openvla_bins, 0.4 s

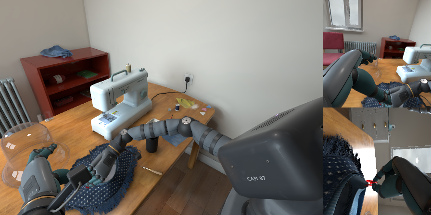R -279 287 630, -76 62 20, 6 38 -92, 0, tips 14 39 123, 17 55 125, 6 44 64, -10 41 57, -22 41 52. L -232 137 410, 4 9 100, 82 56 -8, 96, tips 15 12 123, 21 -106 124, 4 -106 125, -13 -107 122, -28 -104 102. Camera 686, 7 -84 -54

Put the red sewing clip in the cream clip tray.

131 123 125 154 108 121 0 128 128 128 128 128 128 128 128 128 128 129 127 128 128 128 128 128 128 128 128 128 255 128 128 128 128 128 128 128 128 128 128 128 128 128 128 128
